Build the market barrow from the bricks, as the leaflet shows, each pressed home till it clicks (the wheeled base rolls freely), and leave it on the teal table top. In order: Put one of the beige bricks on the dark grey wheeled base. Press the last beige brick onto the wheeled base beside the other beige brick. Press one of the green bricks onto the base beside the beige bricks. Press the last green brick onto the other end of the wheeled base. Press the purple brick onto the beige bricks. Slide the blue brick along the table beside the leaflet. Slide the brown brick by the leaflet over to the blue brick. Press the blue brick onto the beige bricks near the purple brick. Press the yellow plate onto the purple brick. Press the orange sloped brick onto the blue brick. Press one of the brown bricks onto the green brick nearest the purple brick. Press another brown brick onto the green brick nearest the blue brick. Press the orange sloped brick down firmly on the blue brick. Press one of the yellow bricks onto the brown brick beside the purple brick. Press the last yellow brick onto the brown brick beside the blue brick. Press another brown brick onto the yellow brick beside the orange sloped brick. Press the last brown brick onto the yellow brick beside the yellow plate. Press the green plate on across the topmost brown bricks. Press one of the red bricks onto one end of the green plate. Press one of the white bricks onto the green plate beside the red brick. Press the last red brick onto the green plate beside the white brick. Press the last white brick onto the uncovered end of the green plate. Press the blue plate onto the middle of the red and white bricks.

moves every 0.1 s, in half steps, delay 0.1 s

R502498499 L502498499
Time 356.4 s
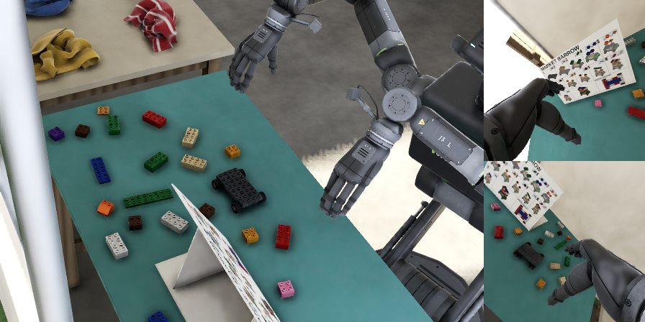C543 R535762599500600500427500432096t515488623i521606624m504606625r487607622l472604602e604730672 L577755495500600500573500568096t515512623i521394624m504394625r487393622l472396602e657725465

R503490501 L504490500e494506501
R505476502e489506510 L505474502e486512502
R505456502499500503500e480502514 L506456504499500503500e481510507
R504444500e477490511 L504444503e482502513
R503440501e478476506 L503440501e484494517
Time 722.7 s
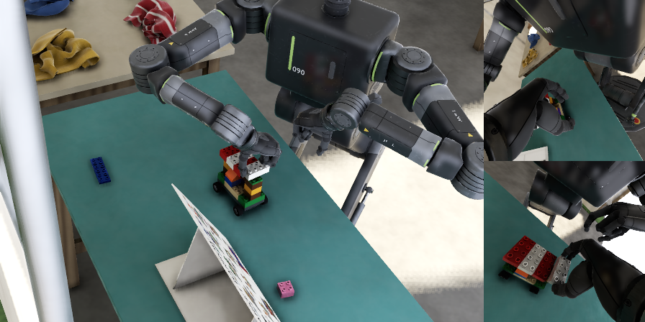C543 R537797556500600500582500557058t516509624i524582625m507582625r490543556l478541551e469756595 L571785566500600500556500417044t515483624i523424626m507423625r490460566l479460559e650747510

R499512503
R497510504
R499508503
R500510504
R502508504
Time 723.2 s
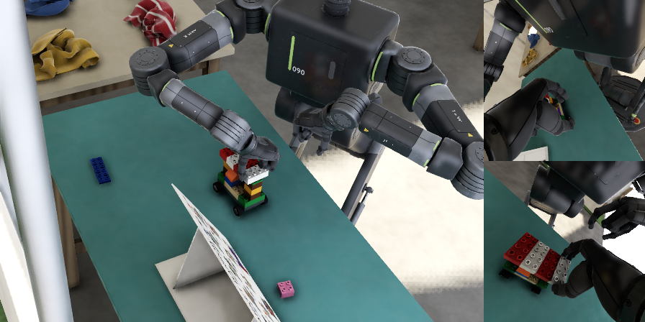C543 R537801556500600500582500557058t516509624i524582625m507582625r490543556l478541551e469758596 L571785566500600500556500417044t515483624i523424626m507423625r490460566l479460559e650747510

R499512503
R496514502
R496514502
hold
hold
R496514502t502532494i499485498m499484496
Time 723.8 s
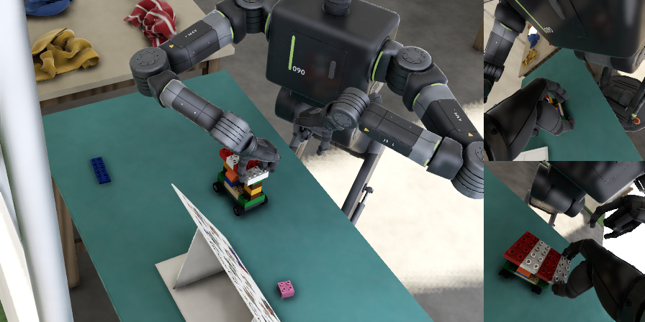C543 R537802556500600500582500557058t516509624i524582625m507582625r490543556l478541551e469759596 L571785566500600500556500417044t515483624i523424626m507423625r490460566l479460559e650747510

R496518502t502533494m499483496
hold
R496516502t501525497i499488499m500487498
R498508501t500509500i500496500m500496500
R498498501t500499500i500501500m500501500
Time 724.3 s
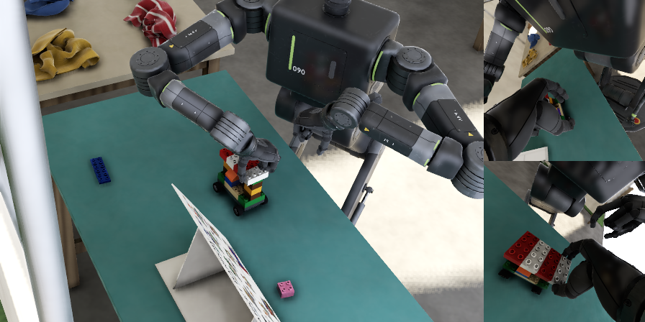C543 R537802556500600499582500557058t516509624i523581625m506581625r490543556l478541551e469759596 L571785567500600500556500417044t515483624i523424626m507423625r490460566l479460559e650747510

R500498500t500499500i500501500m500501500
R501498502t500499500i500502500m500502500
R499498503t500498500i500502500m500502500
R499494503t500495500i500506500m500506500r500499501l500499501
R499480503t500493500i500508500m500508500r501497503l500499504
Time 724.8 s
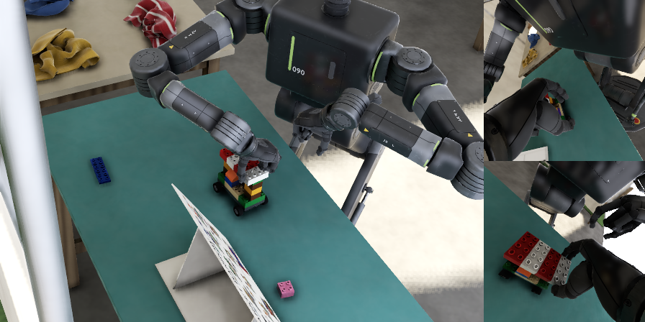C543 R537802556500600500582500557063t515506624i524584625m506584625r490543556l478541551e469759596 L571785566500600500556500417044t515483624i523424626m507423625r490460566l479460559e650747510

R501466502t500496500r500498506l500499503
R501458502l501498503e499474494
R501460502r500500503l501498503e499472494
R499472503r500500502l501499503
Rt500501500r500500502
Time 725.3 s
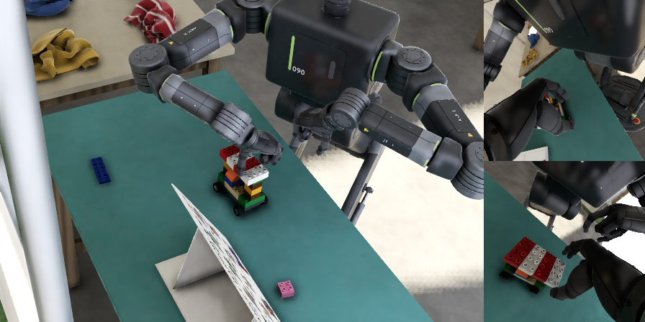C543 R537796556500600500582500557076t515501624i524592625m506592625r490540562l478539555e469755595 L571785566500600500556500417044t515483624i523424626m507423625r490460566l479460559e650747510

Rr500500502l501500502
Rr500500502l500500502
Rr500500502
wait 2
R500498504
R499498507
hold
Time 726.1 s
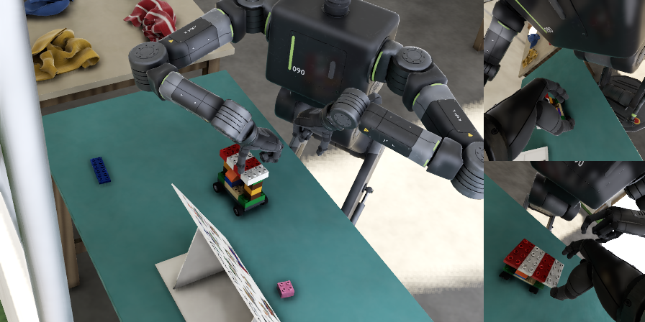C543 R537793556500600500582500557076t515501624i524592625m506592625r490540566l478539559e469754595 L571785566500600500556500417044t515483624i523424626m507423625r490460566l479460559e650747510

hold
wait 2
Rt500499500i499502500m500495499
Rt499494500i496507500m499474491
Rt500490500i494511500m499459473
Rt500489499i493510499m500463459
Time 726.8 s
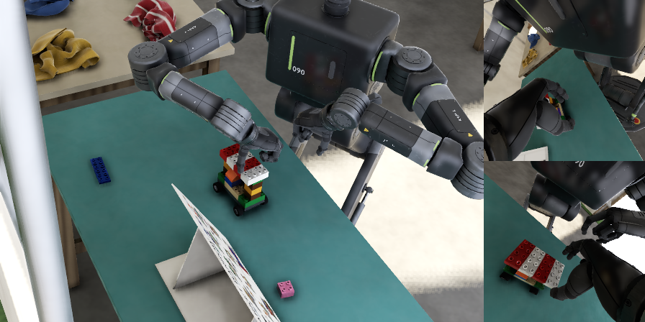C543 R537793556500600500582500557074t515499624i522595625m506582623r490540566l478539559e468754596 L571785566500600500556500417044t515483624i523424626m507423625r490460566l479460559e650747510

Rt500493499i497506499m500479463
Ri497502499m500494481
Rm501499491
Rt500499500m501499496
hold
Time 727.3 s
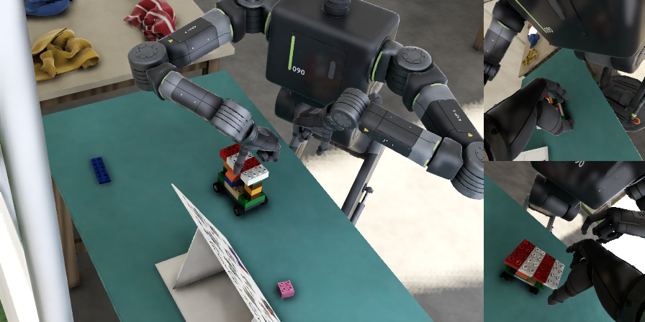C543 R537793556500600500582500557072t515488623i515605624m505545577r490540566l478539559e468754596 L571785566500600500556500417044t515483624i523424626m507423625r490460566l479460559e650747510

Rm500499499
hold
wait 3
R477494507t500505502i500491502
R450490515500502500500t500511502i500486502
R420500523500504500500t500512501i500484497
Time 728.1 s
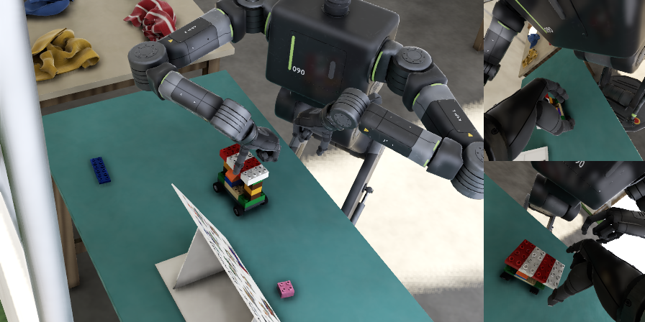C543 R535793556500600500582500557069t515489623i515603624m506543575r490540566l478539559e468754596 L571785566500600500556500417044t515483624i523424626m507423625r490460566l479460559e650747510

R405516528500506500500t500511499i500488492
R397528530500506500500t500509495i500489485e458506574
R397532530500506500500t500510489i501491486e462504574
R398534529500506500500t500511484i500497493e469506570
R398536529501506502500t500505491i501498497e475508568
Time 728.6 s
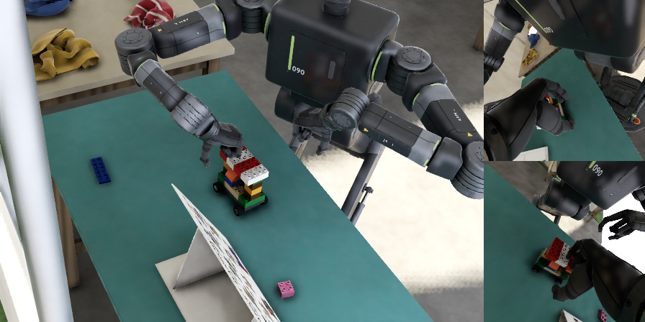C543 R513797562500600500585500553038t515508620i516579611m506543575r490540566l478539559e458755613 L571785566500600500556500417044t515483624i523424626m507423625r490460566l479460559e650747510

R400536528501506502500t500504493i500499499e480506560
R398536529501506502500t499501500i500498499m500500499e483504557
R398536529500506500500t500508498i501492497m500500497r500500498l501501498e487504551
R398536529500506500500t500501499i500498499m500500499r500501500l501500500e488502545
R400536528501506502500t501500497i500502500m500500501r500500501
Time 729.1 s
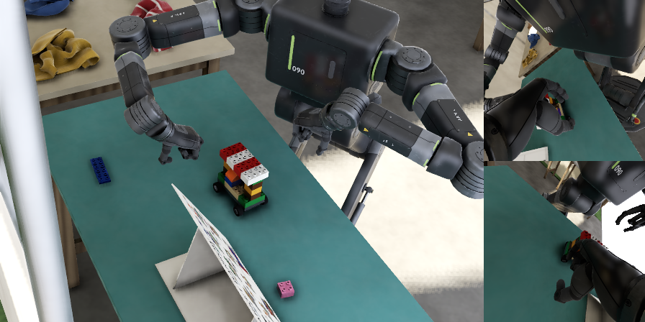C543 R487807569500600500588500548027t515517609i516575607m506543573r490540565l479539559e453757628 L571785566500600500556500417044t515483624i523424626m507423625r490460566l479460559e650747510

R400536528499506503500r500500501l500500501
R400534528499506503500
R401534525
R402536527501504502500
R402536527500506500500e501502497
